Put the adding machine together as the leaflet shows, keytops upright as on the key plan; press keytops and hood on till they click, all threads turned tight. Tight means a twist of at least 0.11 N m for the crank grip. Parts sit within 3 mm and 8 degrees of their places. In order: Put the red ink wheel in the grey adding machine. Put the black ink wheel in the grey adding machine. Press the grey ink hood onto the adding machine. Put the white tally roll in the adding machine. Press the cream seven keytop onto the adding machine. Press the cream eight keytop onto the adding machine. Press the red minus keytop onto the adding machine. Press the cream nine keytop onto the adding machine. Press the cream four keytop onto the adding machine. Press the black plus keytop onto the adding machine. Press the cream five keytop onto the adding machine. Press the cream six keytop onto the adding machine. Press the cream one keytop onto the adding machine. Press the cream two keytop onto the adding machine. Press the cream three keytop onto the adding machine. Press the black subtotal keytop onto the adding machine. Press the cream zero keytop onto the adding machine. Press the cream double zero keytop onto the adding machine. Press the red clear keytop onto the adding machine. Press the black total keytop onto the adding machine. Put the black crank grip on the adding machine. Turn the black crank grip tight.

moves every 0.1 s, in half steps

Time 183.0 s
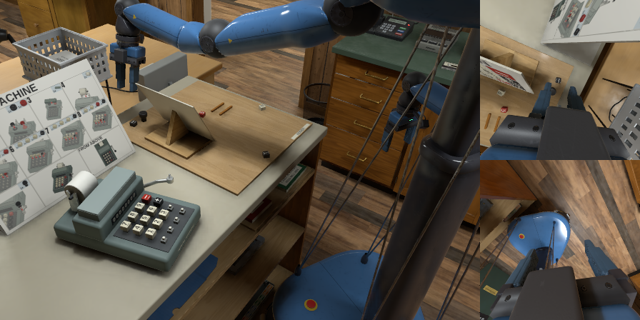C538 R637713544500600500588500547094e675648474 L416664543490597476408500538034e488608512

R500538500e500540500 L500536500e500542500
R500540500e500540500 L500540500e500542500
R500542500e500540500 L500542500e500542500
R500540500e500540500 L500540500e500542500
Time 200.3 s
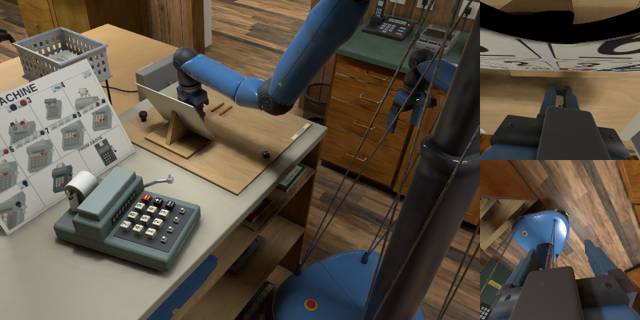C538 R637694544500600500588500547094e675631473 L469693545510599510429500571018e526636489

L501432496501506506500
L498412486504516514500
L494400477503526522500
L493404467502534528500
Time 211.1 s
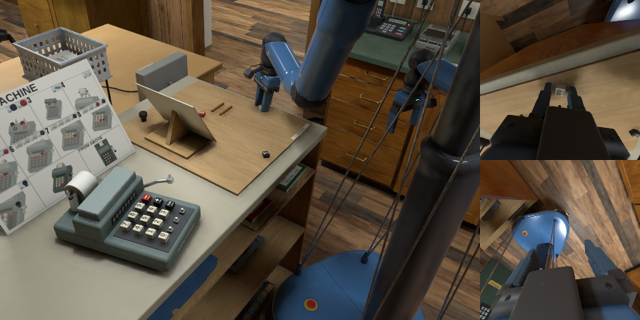C538 R637694544500600500588500547094e675631473 L523696574487599494543500410034e549638499

hold
hold
hold
hold
hold
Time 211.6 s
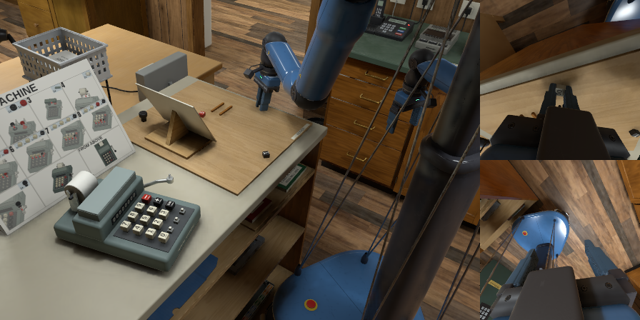C538 R637694544500600500588500547094e675631473 L523696574487599494543500410018e549638499

L500486500
L499470496
L493458483500498500500
L484456460500494500500
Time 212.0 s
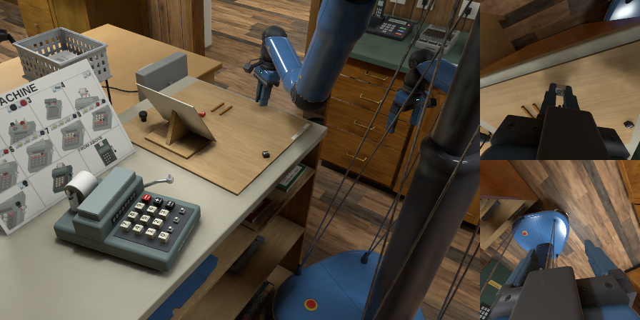C538 R637694544500600500588500547094e675631473 L522690572487599494544500410018e549638498

L472466425500490500500
L459478397500486500500
L455490382500484500500
L452494378500482500500
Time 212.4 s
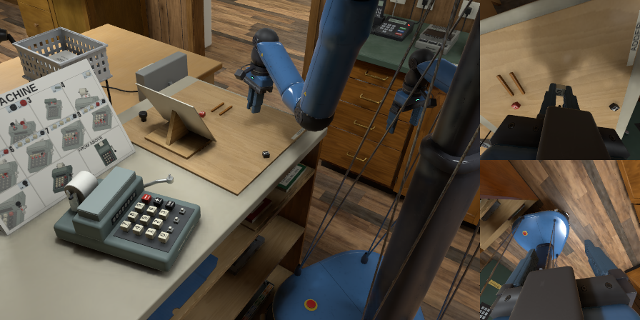C538 R637694544500600500588500547094e675631473 L513685548489599494553501415018e550643482

L455496380498482500500
L454496378498482500500
L455494380498482500500
L454494378498482500500
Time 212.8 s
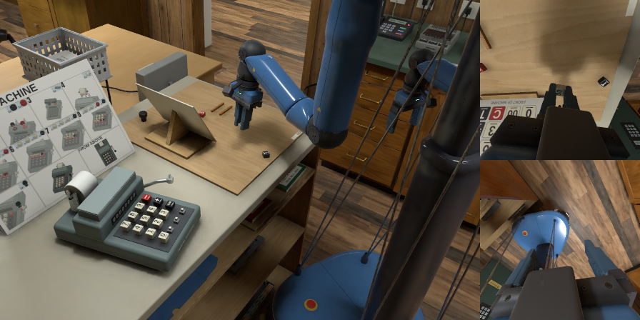C538 R637694544500600500588500547094e675631473 L504683522490599492564501424018e556645466

L454492378498482500500
L454490378498482500500
L455488380498482500500
L457488379498482500500
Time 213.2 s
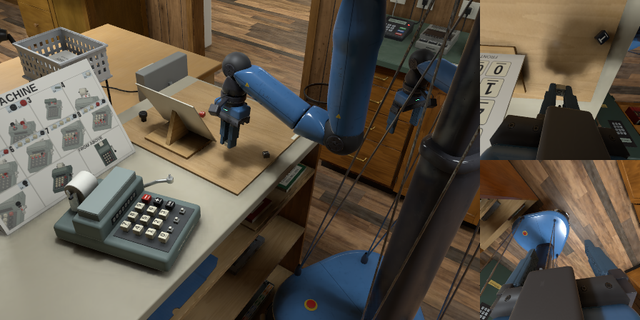C538 R637694544500600500588500547094e675631473 L494681495492599491574500433018e564644460

L457486379498482500500
L457486379498482500500
L456486377498482500500
L454486378496482501500
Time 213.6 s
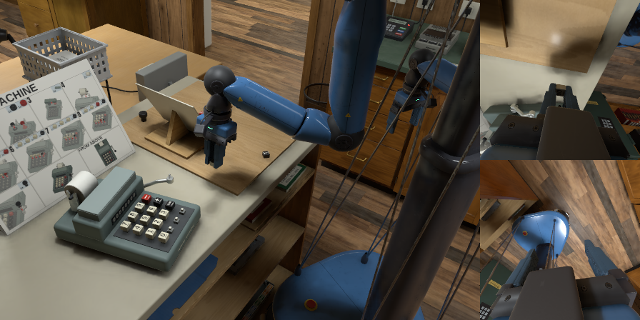C538 R637694544500600500588500547094e675631473 L485678468493599491583500444018e565644464

L452486378496482501500
L451488380496482501500
L449490381496480501500
L449492381498480502500
